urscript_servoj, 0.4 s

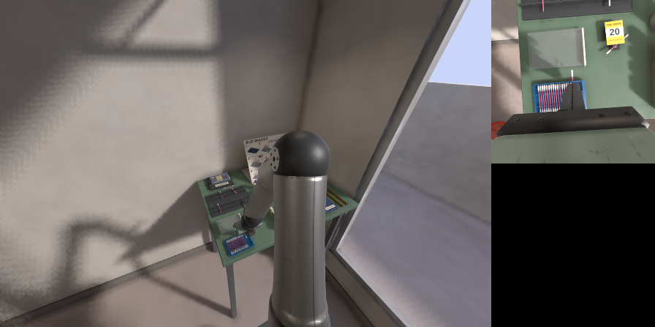R joints 28 23 16 137 -4 -1 -12, 456 -79 46, 39 1 -92, 2 -100 0, 1. Torso joints 535. Base. Camera 14 113 719, 77 -35 -53, -41 -91 0
servoj([0.4906, 0.3929, 0.2768, 2.3988, -0.0674, -0.0228, -0.2071])
rq_move(253)
set_torso([0.535])
set_base([0.000, 0.000, 0.0000])

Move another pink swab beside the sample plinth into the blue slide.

servoj([0.5070, 0.3906, 0.2855, 2.4125, -0.0719, -0.0291, -0.2103])
rq_move(254)
